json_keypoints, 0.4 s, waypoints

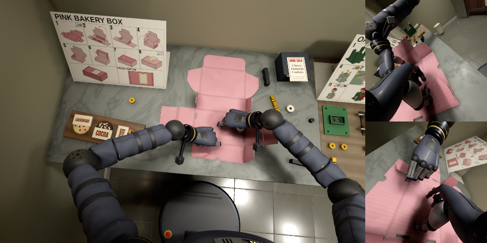R 487 -31 17, 0 1 -100, 21 98 1, 50, tips 13 1 124, 15 89 125, 6 44 73, -10 40 65, -21 39 58. L 408 53 11, 1 -17 -99, -5 98 -17, 10, tips 17 -30 106, 17 -66 108, 6 -43 74, -10 -40 66, -21 -39 60. Base. Camera 245 155 947, 26 1 -97, 10 -100 1
{"right": {"points": [487.4, -32.1, 136.6, 479.7, -65.5, 16.3, 494.1, 3.4, 16.9], "thumb": [13.0, 1.3, 124.3], "index": [15.2, 89.4, 125.5], "middle": [6.2, 43.7, 73.0], "ring": [-9.5, 40.1, 64.6], "little": [-21.3, 39.4, 58.0]}, "left": {"points": [406.5, 73.4, 129.1, 406.9, 67.5, 8.3, 408.3, 38.3, 13.4], "thumb": [16.9, -29.7, 106.3], "index": [17.5, -65.6, 107.9], "middle": [6.4, -43.4, 74.5], "ring": [-9.6, -39.9, 65.7], "little": [-20.9, -39.4, 59.8]}, "base": [0.0, 0.0, 0.000]}

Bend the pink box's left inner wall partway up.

{"right": {"points": [486.2, -34.2, 124.5, 477.5, -67.9, 4.3, 492.1, 1.4, 4.7], "thumb": [14.8, 1.6, 124.6], "index": [15.1, 91.3, 126.1], "middle": [6.3, 43.8, 72.2], "ring": [-9.6, 40.0, 64.7], "little": [-21.1, 39.9, 58.0]}, "left": {"points": [416.5, 128.2, 188.6, 416.9, 122.4, 67.8, 418.4, 92.4, 73.1], "thumb": [17.9, -29.1, 106.3], "index": [17.4, -66.0, 108.0], "middle": [6.4, -43.3, 74.5], "ring": [-9.7, -40.1, 65.4], "little": [-21.6, -39.4, 59.2]}}
